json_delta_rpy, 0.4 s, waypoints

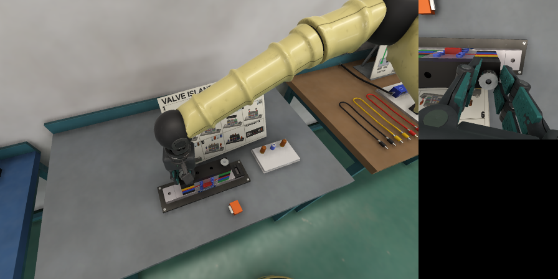R 724 -197 989, 1 1 -100, 80 60 1, 32. Base. Camera 527 -21 1544, 30 -49 -82, -85 -53 2

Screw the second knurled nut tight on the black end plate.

{"arm": {"position": {"x": 0.4, "y": 0.0, "z": 0.6}, "rotation": {"roll": -0.6, "pitch": 0.0, "yaw": 48.6}}}
